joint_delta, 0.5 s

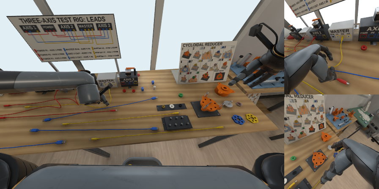R joints 65 124 -54 117 -84 84 -98, 419 -402 285, -1 25 -97, 41 -88 -23, 96, tips 17 -13 122, 29 106 123, 6 107 125, -18 107 121. L joints 84 88 -98 130 -127 67 -56, 461 232 69, 10 -24 -97, -68 -72 11, 11, tips 17 -27 108, 26 -65 109, 6 -44 75, -13 -40 67. Torso joints 651. Base. Camera 126 0 560, 62 0 -78, 1 -100 0

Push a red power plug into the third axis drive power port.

R500499500500499500500500 L478589476571422358334500t500500500i500500500m500500500r500500500 B500500500
